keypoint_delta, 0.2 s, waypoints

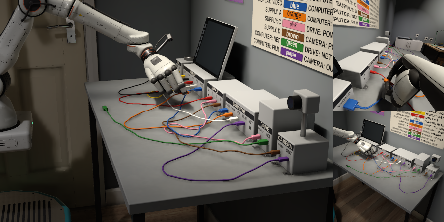R 63 484 1677, 54 84 -9, 16 -20 -97, 0, tips 27 52 154, 26 79 156, 9 64 88, -15 61 79, -31 59 72. Base. Camera 1327, 0 31 95, 100 1 0

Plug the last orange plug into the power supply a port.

R533506505490505509496502501t504521489i504481489m500500500r500500500l501500500 B500500500
